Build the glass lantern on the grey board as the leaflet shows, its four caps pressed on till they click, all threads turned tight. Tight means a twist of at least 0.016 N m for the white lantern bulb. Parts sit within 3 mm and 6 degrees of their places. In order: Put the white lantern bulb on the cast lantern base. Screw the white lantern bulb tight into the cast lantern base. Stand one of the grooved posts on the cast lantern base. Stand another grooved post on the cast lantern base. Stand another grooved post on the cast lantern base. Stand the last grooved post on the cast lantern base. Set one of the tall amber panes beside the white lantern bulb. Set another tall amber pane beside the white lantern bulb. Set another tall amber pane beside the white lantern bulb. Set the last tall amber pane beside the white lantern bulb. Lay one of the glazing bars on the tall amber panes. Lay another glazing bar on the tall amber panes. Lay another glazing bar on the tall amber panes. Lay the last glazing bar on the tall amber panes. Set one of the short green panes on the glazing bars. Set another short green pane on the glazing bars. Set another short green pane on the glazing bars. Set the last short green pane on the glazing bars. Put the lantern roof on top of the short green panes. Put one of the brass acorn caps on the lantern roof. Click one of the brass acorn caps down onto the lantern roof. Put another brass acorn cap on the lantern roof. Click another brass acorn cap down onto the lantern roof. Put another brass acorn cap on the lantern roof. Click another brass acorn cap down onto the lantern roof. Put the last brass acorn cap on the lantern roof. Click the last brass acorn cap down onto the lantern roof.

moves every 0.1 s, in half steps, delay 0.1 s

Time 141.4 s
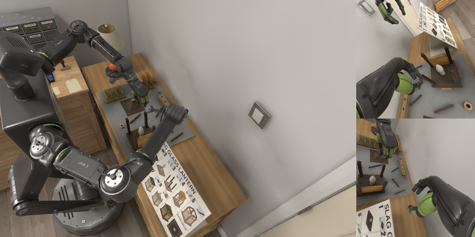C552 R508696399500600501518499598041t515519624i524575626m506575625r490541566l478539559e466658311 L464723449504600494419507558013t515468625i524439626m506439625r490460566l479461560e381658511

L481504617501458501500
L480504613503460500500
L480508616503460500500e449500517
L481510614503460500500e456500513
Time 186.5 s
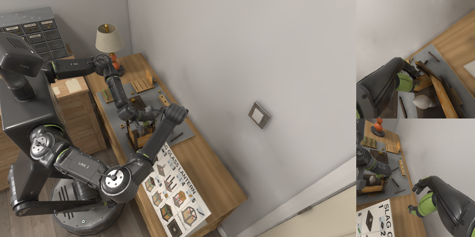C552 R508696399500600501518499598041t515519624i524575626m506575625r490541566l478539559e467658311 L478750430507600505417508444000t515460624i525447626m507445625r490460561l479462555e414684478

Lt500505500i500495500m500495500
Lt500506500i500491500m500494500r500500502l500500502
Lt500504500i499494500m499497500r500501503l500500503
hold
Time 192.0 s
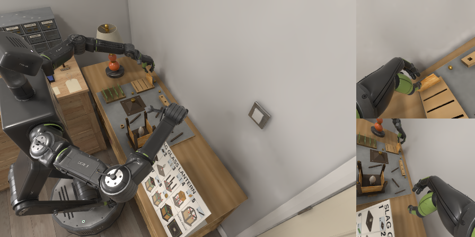C552 R508696399500600501518499598041t515519624i524575626m506575625r490541566l478539559e467658311 L468749548507600502413507451013t515467624i524439626m506439625r490460566l479461559e371683517

L503530492
L499516499
L499502499
hold
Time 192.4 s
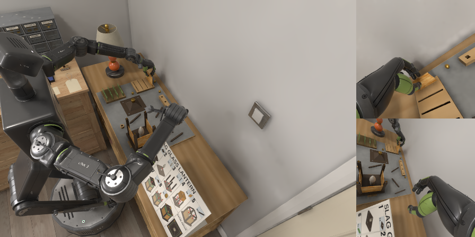C552 R508696399500600501518499598041t515519624i524575626m506575625r490541566l478539559e466658311 L469755547507600502413507451013t515467624i524439626m506439625r490460566l479461559e373685516

hold
Lt500495500i500507499m500504500
hold
L497498500t500495500m500504500
Lt500495500i500505500m500504500
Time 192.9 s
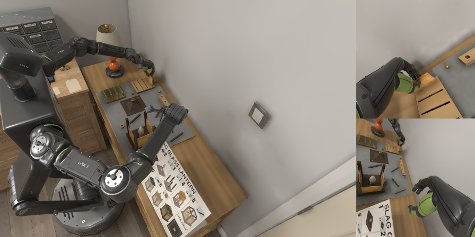C552 R508696399500600501518499598041t515519624i524575626m506575625r490541566l478539559e466658311 L469755547507600502413507451006t515464624i524444625m506442625r490460566l479461559e373685516

Lt500496500m500504500
Lt499500500i499500500m500504500
Lt500497499i499502499m501500500
Lt501490496i498504498m500502498r500500499l500500499
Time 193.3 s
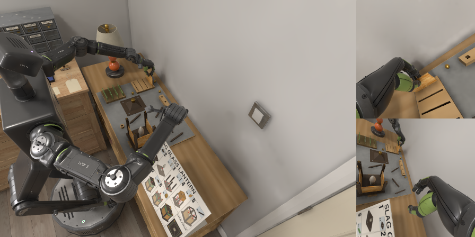C552 R508696399500600501518499598041t515519624i524575626m506575625r490541566l478539559e466658311 L469755547507600502413507451001t515462625i524446626m506446625r490460566l479461559e373685516

Lt502483494i498508498m500505497r500500497l500500497
Lt502480493i498510497m499508496l501500497
Li498510496r500500497
Lr500500497l501499497
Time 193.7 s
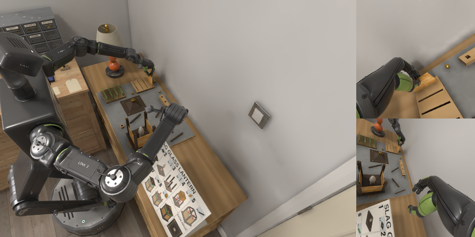C552 R508696399500600501518499598041t515519624i524575626m506575625r490541566l478539559e466658311 L469755547507600502413507451000t515459624i524447626m507446625r490460563l479461557e373685516

hold
Lr500500497
Lr500500497l500500498
hold
hold
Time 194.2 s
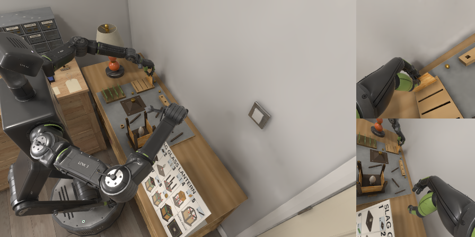C552 R508696399500600501518499598041t515519624i524575626m506575625r490541566l478539559e466658311 L469755547507600502413507451000t515459624i524446626m506446625r491460560l479460554e373685516

Lr499499498l501501501
hold
hold
Ll501501501
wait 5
L499492499
L499486499
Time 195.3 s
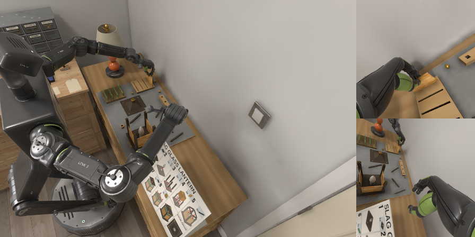C552 R508696399500600501518499598041t515519624i524575626m506575625r490541566l478539559e466658311 L469755547507600502413507451000t515459624i524446626m506446625r490459558l480462554e373685516

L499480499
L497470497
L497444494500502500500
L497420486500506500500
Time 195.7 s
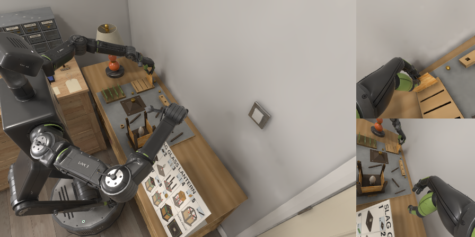C552 R508696400500600501518499598041t515519624i524575626m506575625r490541566l478539559e466658311 L469750546507600502413507452000t515459624i524447625m506446625r490459558l480462554e372683517

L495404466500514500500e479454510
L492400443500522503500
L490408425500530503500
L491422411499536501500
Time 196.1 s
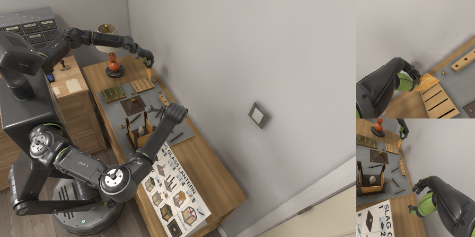C552 R508696400500600501518499598041t515519624i524575626m506575625r490541566l478539559e466657311 L468729537507600502407507463000t515459624i524447625m506446625r490460558l480462554e367674519

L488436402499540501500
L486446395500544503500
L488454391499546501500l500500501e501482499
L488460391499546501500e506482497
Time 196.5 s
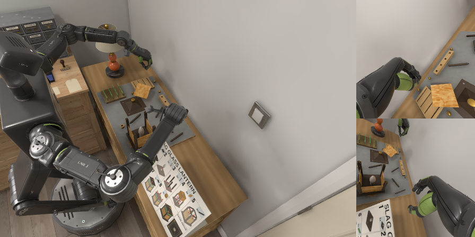C552 R508696399500600501518499598041t515519624i524575626m506575625r490541566l478539559e467658311 L465716516506600500400506494000t515455623i524449625m506448624r490459558l480462554e362670520

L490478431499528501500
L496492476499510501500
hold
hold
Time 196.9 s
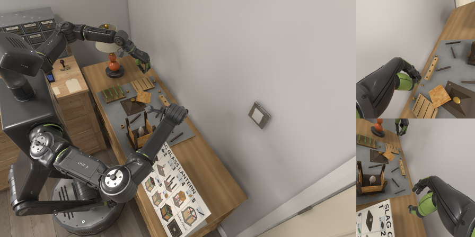C552 R508696399500600501518499598041t515519624i524575626m506575625r490541566l478539559e467658311 L464712504505600499401505511000t515455623i524449625m506448624r490459557l479462554e362667520

hold
L482500504499498487500t501494498i499500500m500498501r500500504l500500503
L465510510499496470500t500516501i501489500m500488501r500500508
L446538520497494455500t500517501i501489501m500488501
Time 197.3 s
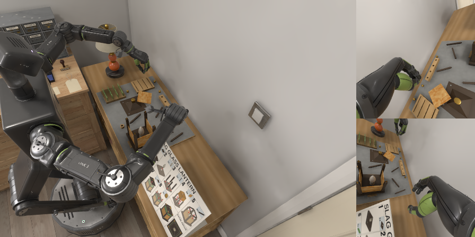C552 R508696399500600501518499598041t515519624i524575626m506575625r490541566l478539559e467658311 L462712505512599499401512510000t515455623i523447625m506446625r490460560l479462556e359668521

L435566522496494445500t500515501i501490500r500500505l501500502
L445574515496496456500i500495500
L465570507496498470500l500499501
L479570504497498477500l500499501
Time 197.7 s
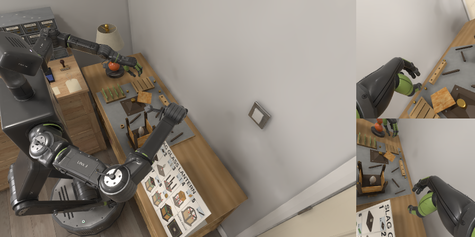C552 R507696400500600501518499598041t515519624i524575626m506575625r490541566l478539559e467658311 L452724508542591498409542505019t515470624i524437625m506436625r490460566l479462558e336678522

L482574501500500483500
L484574501500500489500
L486578503499500490500
L489588500500500492500
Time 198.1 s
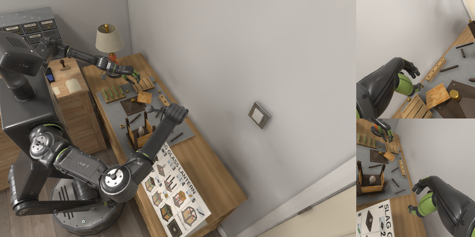C552 R508696399500600501518499598041t515519624i524575626m506575625r490541566l478539559e467658311 L449741509555584496417555504020t515471624i524436625m506436625r490460566l479461559e330692519

L492602500500498494500
L494588500
L497560497
L497530497
